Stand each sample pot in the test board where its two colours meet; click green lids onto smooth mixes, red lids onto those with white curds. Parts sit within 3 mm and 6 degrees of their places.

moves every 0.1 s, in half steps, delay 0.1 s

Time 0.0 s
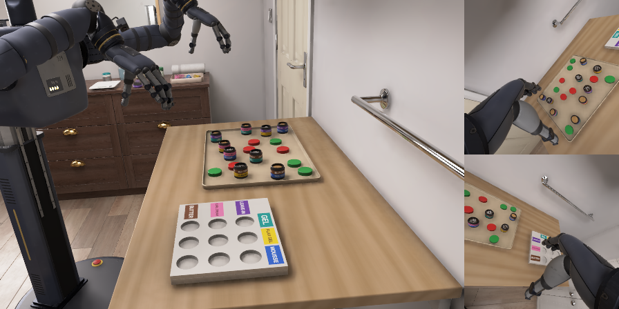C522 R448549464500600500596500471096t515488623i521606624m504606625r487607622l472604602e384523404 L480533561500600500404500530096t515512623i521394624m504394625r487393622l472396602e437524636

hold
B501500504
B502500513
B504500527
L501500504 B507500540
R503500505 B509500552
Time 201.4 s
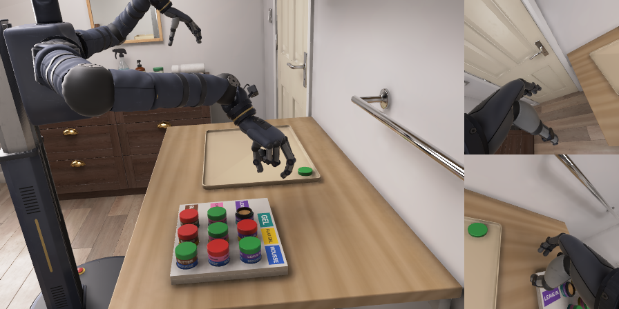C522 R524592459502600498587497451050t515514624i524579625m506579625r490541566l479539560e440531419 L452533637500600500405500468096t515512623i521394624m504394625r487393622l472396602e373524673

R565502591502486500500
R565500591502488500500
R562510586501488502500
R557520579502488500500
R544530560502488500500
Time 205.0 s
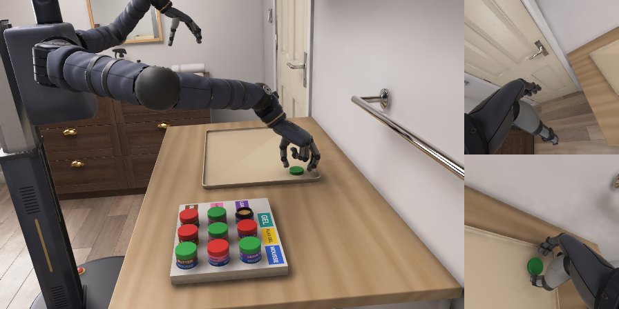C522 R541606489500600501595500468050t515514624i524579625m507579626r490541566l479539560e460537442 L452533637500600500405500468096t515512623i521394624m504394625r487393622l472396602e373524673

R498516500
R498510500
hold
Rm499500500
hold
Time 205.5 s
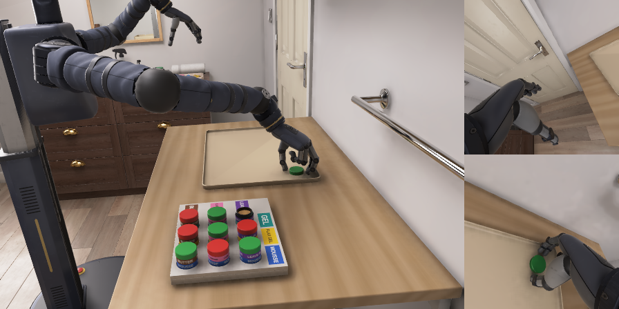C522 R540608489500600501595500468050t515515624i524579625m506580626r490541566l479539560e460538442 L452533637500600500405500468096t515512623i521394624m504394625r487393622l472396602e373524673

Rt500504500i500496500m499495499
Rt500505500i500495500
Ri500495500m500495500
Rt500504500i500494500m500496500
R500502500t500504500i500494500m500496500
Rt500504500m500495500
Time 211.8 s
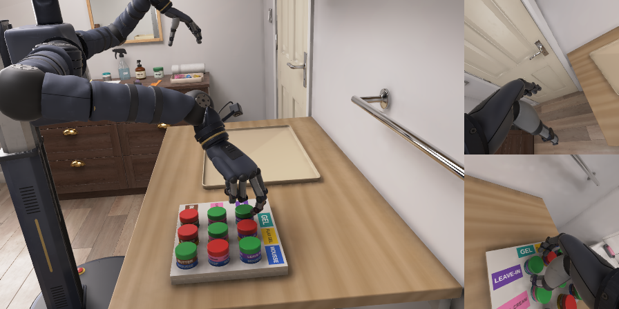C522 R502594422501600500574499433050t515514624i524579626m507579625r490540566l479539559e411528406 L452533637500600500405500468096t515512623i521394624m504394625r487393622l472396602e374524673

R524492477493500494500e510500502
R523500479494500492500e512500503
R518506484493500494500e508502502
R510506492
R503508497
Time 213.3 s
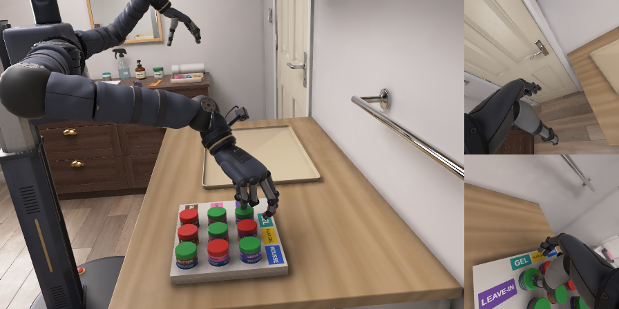C522 R508596418506600497574494433048t513517623i524580626m507579625r490540566l479539559e414528406 L451533638500600500405500468096t515512623i521394624m504394625r487393622l472396602e373524673

R501526494t504490502i500505500m500505500
R501504494t504488502
R502468499496500499500t504487501
R501422506498500500500t502490500
R499400522500500502500t499500499
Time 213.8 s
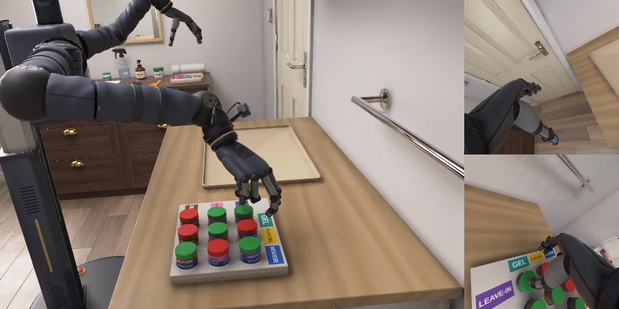C522 R508588417505600496574494433064t517505625i524584626m507584625r490540566l479539559e412528406 L453533636500600500405500468096t515512623i521394624m504394625r487393622l472396602e374525673

R499412539501500502500t498504499
R503442556503500503500
R507472574503500505500t499503500
R506490578503500505500
R503498566503500505500
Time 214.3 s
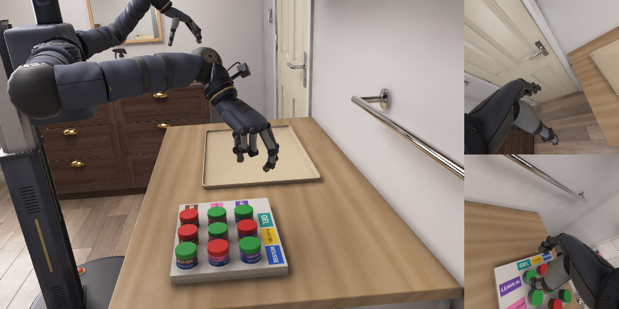C522 R509574433502600498574498433060t515509624i524584626m507584625r490540566l479539559e420528408 L452533637500600500405500468096t515512623i521394624m504394625r487393622l472396602e373524673

R500500543503500503500
R500500518
hold
hold
hold
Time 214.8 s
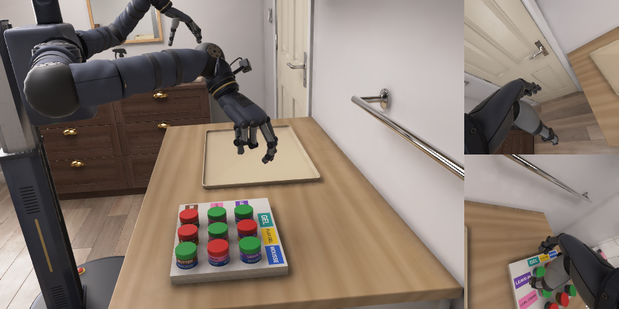C522 R509574439500600500574500433060t515510624i524584626m507584625r490540566l479539559e423528410 L452533637500600500405500468096t515512623i521394624m504394625r487393622l472396602e373524673

hold
hold
hold
hold
hold
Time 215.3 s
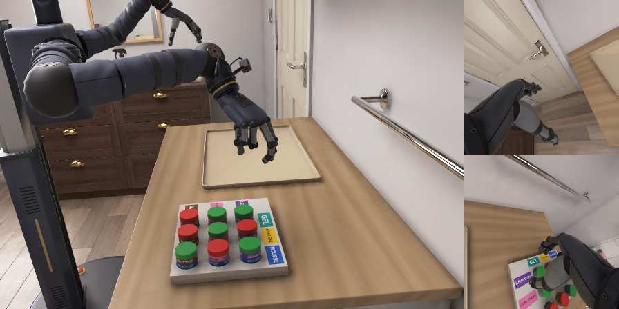C522 R509574439500600500574500433060t515510624i524584626m507584625r490540566l479539559e423528409 L452533637500600500405500468096t515512623i521394624m504394625r487393622l472396602e373524673

hold
hold
hold
hold
hold
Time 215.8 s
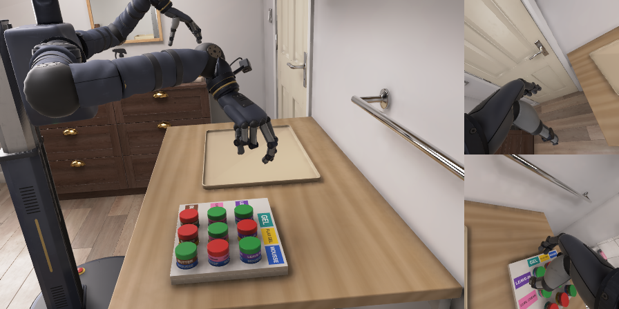C522 R509574439500600500574500433060t515510624i524584626m507584625r490540566l479539559e423528409 L452533637500600500405500468096t515512623i521394624m504394625r487393622l472396602e373524673

done
